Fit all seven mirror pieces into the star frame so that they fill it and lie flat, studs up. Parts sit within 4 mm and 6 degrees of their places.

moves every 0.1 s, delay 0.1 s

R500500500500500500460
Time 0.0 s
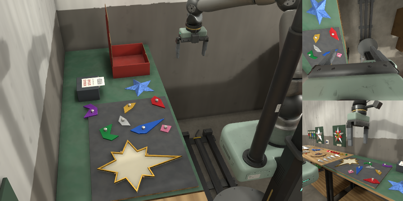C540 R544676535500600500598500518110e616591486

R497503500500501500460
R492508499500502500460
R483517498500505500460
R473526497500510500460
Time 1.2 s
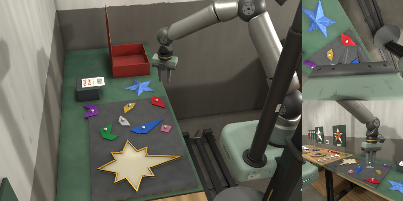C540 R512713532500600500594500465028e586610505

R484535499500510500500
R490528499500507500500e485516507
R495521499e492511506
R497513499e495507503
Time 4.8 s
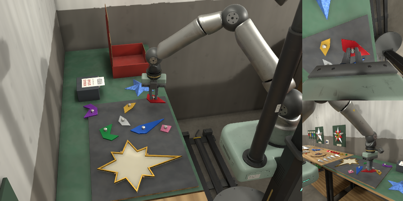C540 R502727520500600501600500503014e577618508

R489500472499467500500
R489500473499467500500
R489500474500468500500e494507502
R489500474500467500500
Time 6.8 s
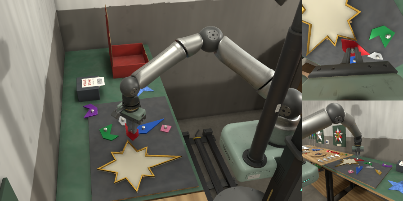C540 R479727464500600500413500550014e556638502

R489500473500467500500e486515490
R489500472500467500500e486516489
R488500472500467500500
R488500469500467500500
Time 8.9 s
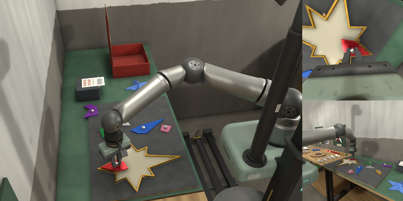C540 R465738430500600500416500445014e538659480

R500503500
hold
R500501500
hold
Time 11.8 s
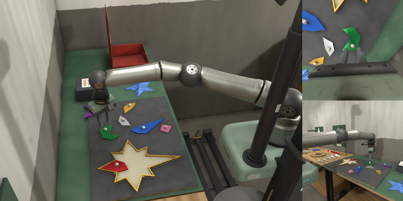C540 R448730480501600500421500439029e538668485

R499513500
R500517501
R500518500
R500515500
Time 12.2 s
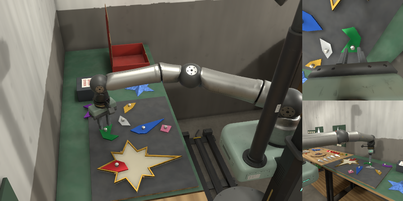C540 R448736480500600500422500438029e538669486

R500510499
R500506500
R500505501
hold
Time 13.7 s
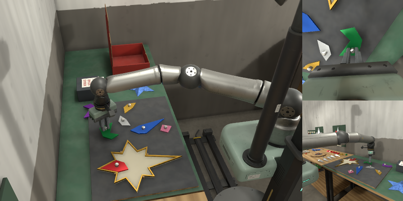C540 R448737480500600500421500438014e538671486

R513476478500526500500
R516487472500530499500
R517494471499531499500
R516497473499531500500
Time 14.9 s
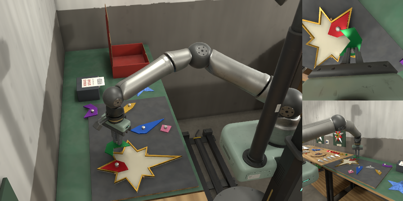C540 R466726448500600500422500563014e545647488

R514500475500531500500e502489491
R515499474500531500500e502487488
R515500473500531500500
R516500471499531500500
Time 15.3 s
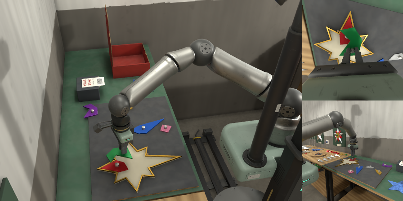C540 R473726437500600500461500592014e546641483

R517502470499531500500
R518506469500529499500
R516512472500522499500
R512516478500514500500e497502488
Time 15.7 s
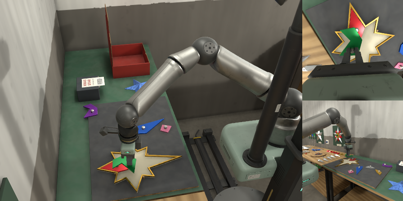C540 R480728423500600500507500600014e547635474

R507515488
R502513495
R500510500500500500500
R500507500
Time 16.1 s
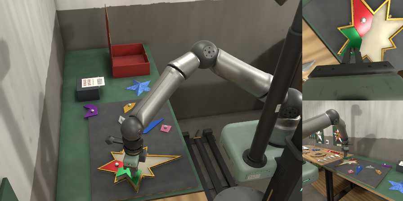C540 R483734417500600500519500598014e545637471

R500504500
R500502500
hold
hold
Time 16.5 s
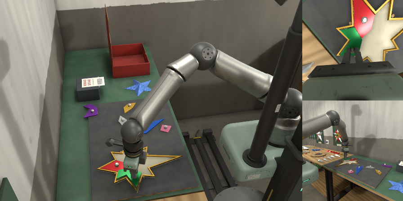C540 R483737417500600500519500598014e545638470

R500502500
R500503500500501500500
R500504500
R500504500
R500504500
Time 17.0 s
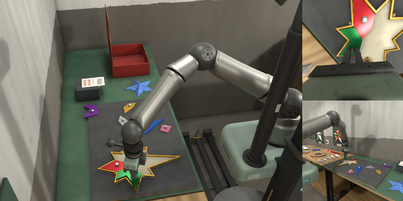C540 R483738417500600500520500598014e544638470

R500504500
hold
hold
R500501500500500500514
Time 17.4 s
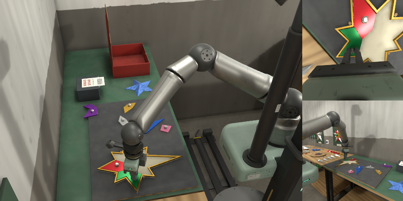C540 R483739417500600500520500598014e544639470

hold
hold
hold
R500498500
R500492500
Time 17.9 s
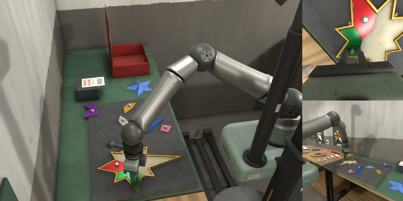C540 R483739417500600500520500598028e544639470

R500484502
R499475513500498500500
R497471527500495500500
R496479540500494500500e511491528
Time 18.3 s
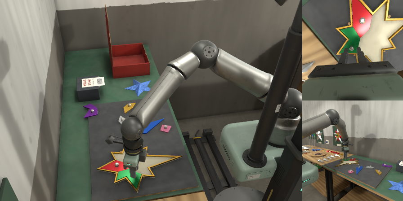C540 R483733419500600500519500598028e546635472

R495490547500494500500
R495496550500493500500
R495499551500492500500
R494500552500492500500
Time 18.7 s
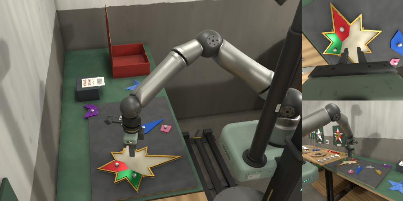C540 R481726439500600500509500600028e551632485

R494500552500492500500e509506529
R495500551500491500500e509508529
R495501551500491500500e509507525
R495501551500492500500e508508523
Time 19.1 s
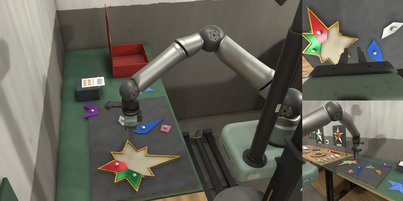C540 R479726462500600500496500600028e556634497

R495500551501492500500e508509522
R495500551501492500500
R495500550500492500500
R495500551500492500500
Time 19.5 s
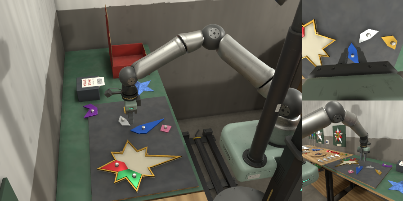C540 R477726485500600500483500599028e560638507

R495501551500493500500
R495501549500494500500
R495502546500495500500e502517513
R496503539501497500500e501516510
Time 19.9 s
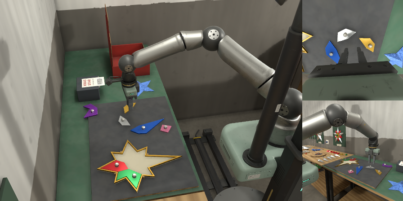C540 R475727508500600499472501596028e562644514

R497504529501498500500
R498504519
R499504512
R499504507
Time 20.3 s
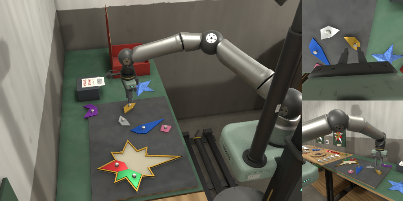C540 R473728521500600500468500595028e561649517

R499504503
hold
hold
hold
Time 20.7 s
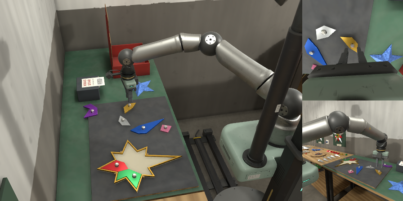C540 R473730523500600500468500595028e561651517

R500506500
R500513500
R500517500
R500518500
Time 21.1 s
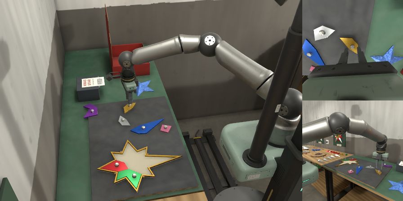C540 R473733523500600500468500595028e561652518

R500515500
R500510500
R500506500
R500505500
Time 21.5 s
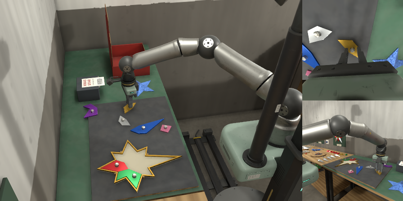C540 R473739523500600500469500595028e560655518

hold
hold
R500500500500500500472
hold
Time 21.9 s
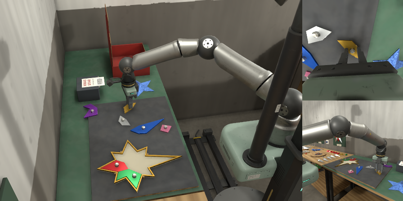C540 R473740523500600500469500595028e560656518

hold
hold
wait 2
R500491500
R500482497500501500500
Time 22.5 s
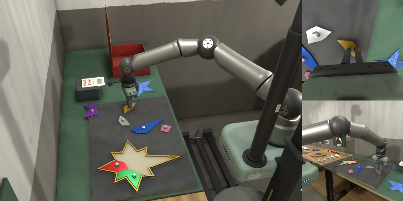C540 R473740523500600500469500595014e560656518

R503473486500505500500
R505469473500511500500e508474495
R508477461500515500500e507474493
R510489452500518500500e504475489
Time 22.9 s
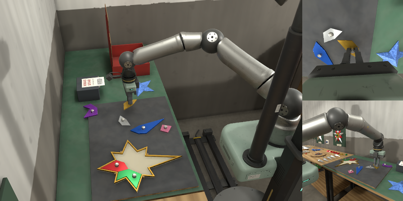C540 R475728515500600500480500598014e562647516

R510496447499520500500
R510499446499522500500
R510500448500523500500
R510500447500524500500
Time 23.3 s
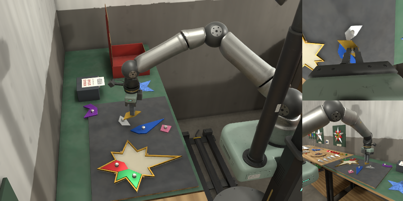C540 R480726489499600500516500599014e562634507

R510500447499524500500e495485476
R510500447499524499500e494487476
R511500447500524499500e493487473
R510499446500524500500e494487471
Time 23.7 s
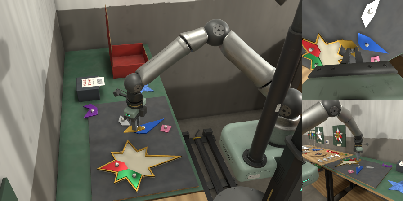C540 R484726468500600500547500588014e560629499

R510500447500523500500e495489470
R510500448500521500500
R510501447500519500500
R510503448499517500500
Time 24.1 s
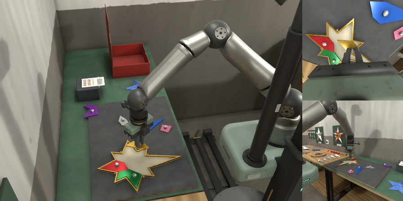C540 R488727444500600500574500567014e557624485

R508509456499512500500
R507515466500507500500
R504517480e491509489
R501515491
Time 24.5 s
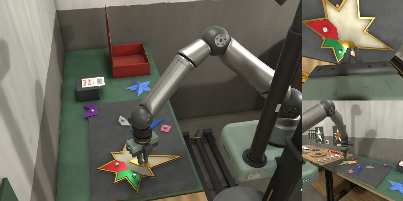C540 R492732426500600500584500555014e554624472

R500512498
R500508499
R500504501
R500503501
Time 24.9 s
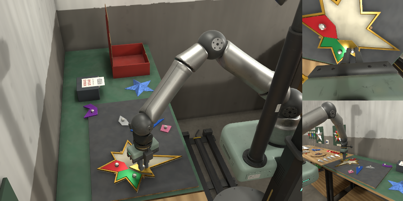C540 R492736425500600500584500555014e551627471

hold
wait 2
R500501500
R500503500
R500504500
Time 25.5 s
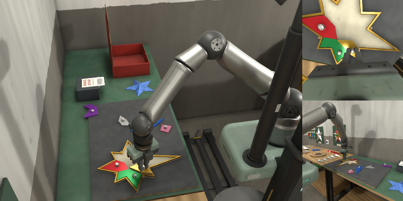C540 R492737425500600500584500555014e551627471

R500504500
R500504500
R500504500
hold
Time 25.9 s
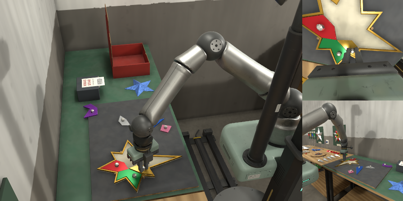C540 R492739425500600500584500555014e550628471

hold
R500501500500501500515
hold
R500500499500500500500
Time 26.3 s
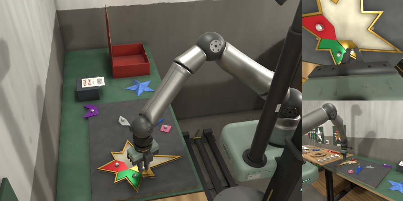C540 R492739425500600500584500554029e550629471

hold
R500498500
R500493500
R500485502500499500500
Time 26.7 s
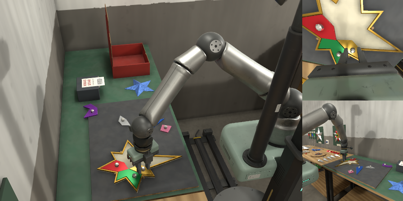C540 R492739425500600500584500554029e550628470

R500476513500497500500
R500472526500494500500
R500478538500491500500e515490527
R499489546500489500500e513495532
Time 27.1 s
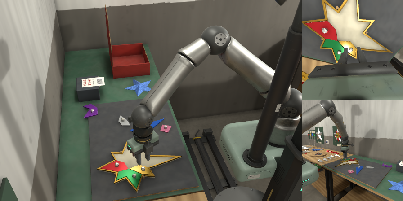C540 R492729431500600500581500558029e555623475

R499496550500488500500e512499531
R499499550500487500500e511501530
R499500550500487500500e511503529
R499501550500488500500e511504528
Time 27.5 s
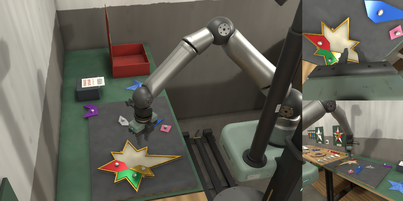C540 R491726452500600500569500572029e561622489

R499501548500489500500e510505526
R499502546500491500500e509505523
R500503537500494500500e507506518
R500504527501496500500e504506513
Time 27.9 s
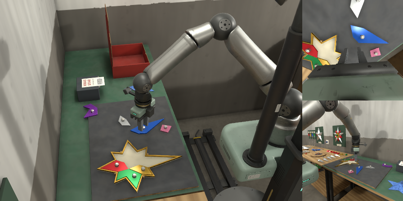C540 R491727474500600499556501583029e566624500

R499504518
R499504511
R500504506500500500500
R500503503
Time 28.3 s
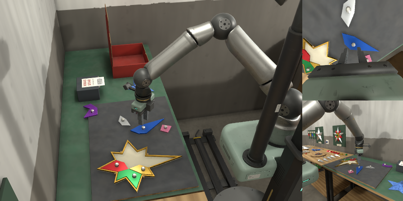C540 R491729483500600500553500585029e567626505

R500502501
R500501500
hold
hold
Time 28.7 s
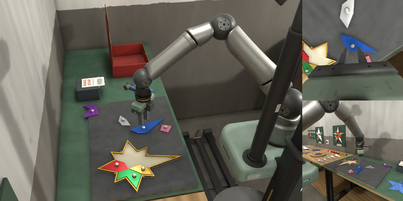C540 R491729483500600500553500585029e567626505

R500507500
R500513500
R500517500
R500517500
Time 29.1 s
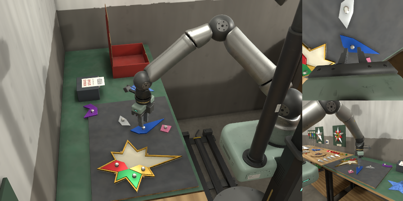C540 R491733484500600500553500585029e566628505

R500515500
R500511500
R500507499
R500504500
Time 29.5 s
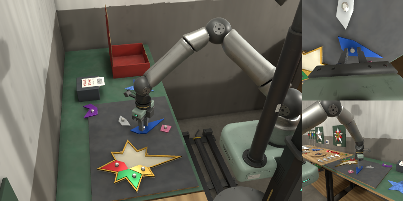C540 R491739483500600500553500585029e564631506

hold
hold
R500500500500500500471
hold
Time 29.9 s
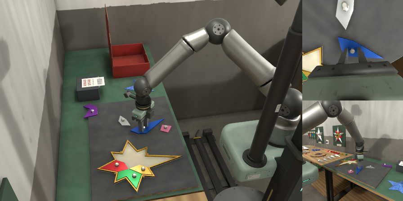C540 R491740483500600500553500585026e563631506

hold
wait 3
R500492500
R500483498
R501474488500504500500
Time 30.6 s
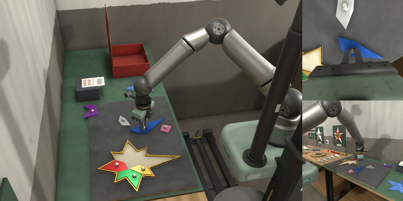C540 R491739483500600500553500585014e564630505

R502470476500508500500
R504476463500510499500e501484481
R505488453500513499500e496489477
R505496448500515500500e492491473
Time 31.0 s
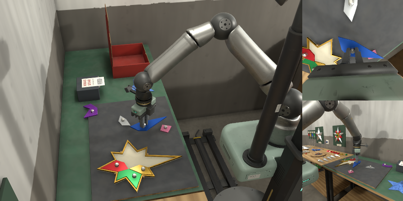C540 R492727473500600500561500579014e566623499

R506499447500515500500
R506502449500514500500
R505505451500513500500
R504510459499510500500
